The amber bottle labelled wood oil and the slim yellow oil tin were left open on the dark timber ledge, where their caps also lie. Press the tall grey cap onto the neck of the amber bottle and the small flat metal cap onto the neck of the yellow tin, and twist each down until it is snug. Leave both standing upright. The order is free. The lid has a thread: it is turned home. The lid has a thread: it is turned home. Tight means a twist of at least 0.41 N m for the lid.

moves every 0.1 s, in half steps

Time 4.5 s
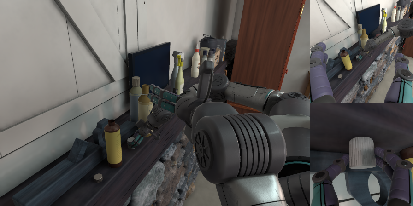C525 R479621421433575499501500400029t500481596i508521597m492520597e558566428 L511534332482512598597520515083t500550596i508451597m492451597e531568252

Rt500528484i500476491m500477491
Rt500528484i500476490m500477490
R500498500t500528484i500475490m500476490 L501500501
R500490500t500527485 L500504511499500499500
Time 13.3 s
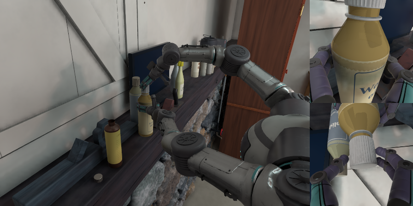C525 R492572446446580526453498412036t500477595i508524596m492523596e570541430 L492591445457505590590500543056t500532596i508465597m492465598e522581352

Ri500502500
R500498497
R503488497t500498501i500501501
R506476497501498499500i500502501m500502501
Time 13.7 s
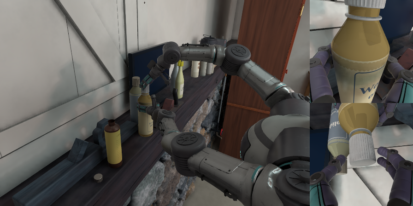C525 R493570445446580526453498412041t500473596i508526597m492526596e571541430 L492591445457505590590500543056t500532596i508465597m492465598e522581352

R511466494507488493500t500497500i500503500m500503500 L501502499501500501500
R515460490514472485500t500499500i500501500m500502500 L504502496502500504500
R519472488524450474500t500498500i500502500m500502500e500496497 L508502494503500506500
R522486485533430465500 L514502491505500510500
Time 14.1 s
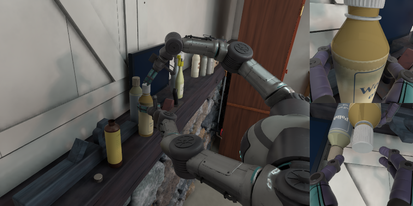C525 R496563443452584523481516403045t500471596i508528597m492528597e571538429 L493591444457502590590503543056t500531596i508465597m492465597e521582351

R524496486534418460500 L517502491506500514500
R524498486534412460500 L518502489506500514500
R522500485531410461500 L518502489508500512500
R522500485528408464500 L518502489509500514500
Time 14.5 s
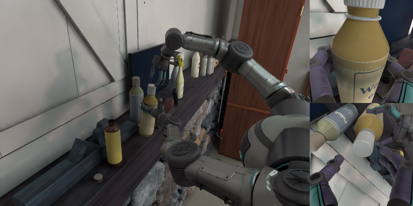C525 R502563440465592517551534421047t500471596i508529597m492529597e570538428 L497590442457492590590509543056t500531596i508465597m492465597e520585349

R522500485524408465500 L517502491506500514500e500522489
R521498486520414470500 L517502491506500511500
R517500491513434477500 L512500492505500510500
R511500494509456484500 L507500495505500507500
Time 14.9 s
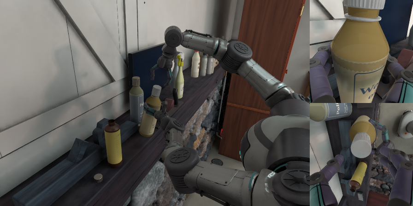C525 R506563438476596512590527466047t500471596i508529597m492529597e569538427 L500590441458485590589515544056t500531596i508465597m492465597e519589347

R504500496504476493500
R501498499 L501500499
hold
L501500499
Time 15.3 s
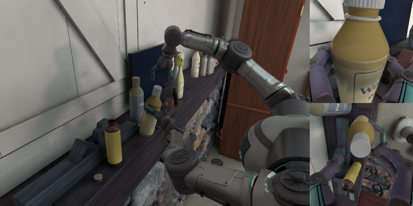C525 R506563437477597512593525473047t500471596i508529597m492529597e569538427 L500591440458484589589515544056t500531596i508465597m492465597e520589347

hold
R500502500t500501500i500499500m500499500
R496516502t500505500i500497500m500496500
R492532503t500501500i500499500m500499500e493518510
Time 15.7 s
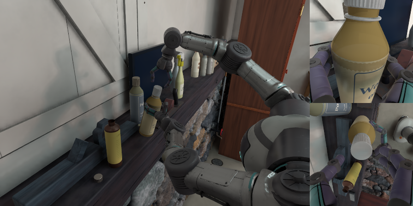C525 R506566438477597512593525472043t500473596i508527597m492527597e569538427 L500591440458484589589515544056t500531596i508465597m492465597e519589347

R490534505e493520510
R492528503t500508499i500494499m500494499e496514507
R497516500t500501500i500499500m500498500
R500504500t500504500i500496500m500496500
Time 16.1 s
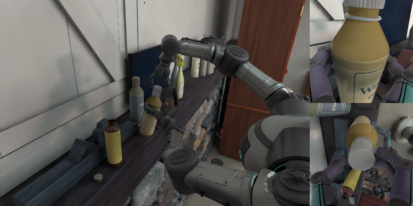C525 R504571438477597512593525472037t500476596i508525597m492524596e568541429 L500591440458484589589515544056t500531596i508465597m492465597e520589347

Rt500504500i500495500m500495500
Rm500495500
Rt500505500i500495500m500495500
Rt500505500i500495500m500495500
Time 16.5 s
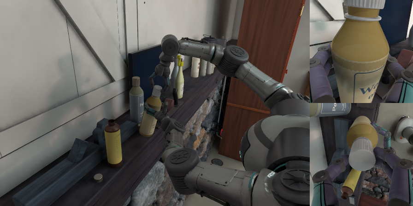C525 R504570438477597512593525472028t500480596i508520597m492520597e568541429 L500591440458484589589515544056t500531596i508465597m492465597e520589347

Rt500501500i500499500m500499500
Rt500513495i500490497m500490497
Rt500524488i500481493m500482493
Rt500530483i500476490m500476490
R500504500t500528484
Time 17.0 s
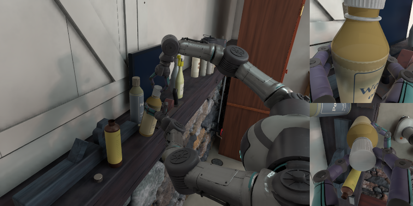C525 R504571438477597512593525473025t500483595i508519596m492518596e568541429 L500591440458484590589515544056t500531596i508465597m492465597e520589347

R500506500500504500500t500528484i500476490m500476490
R500506500496524502500
R499504501489548506500
R499504501483574509500
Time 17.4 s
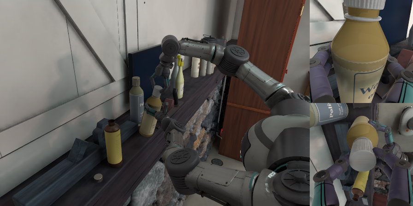C525 R504571438477597512582526449024t500483595i508518596m492518596e568541428 L500591440458484589589515544056t500531596i508465597m492465597e520589347

R499504501478592512500
R499504501475600512500e499502499
R499504501475602512500
R497504500475602512500
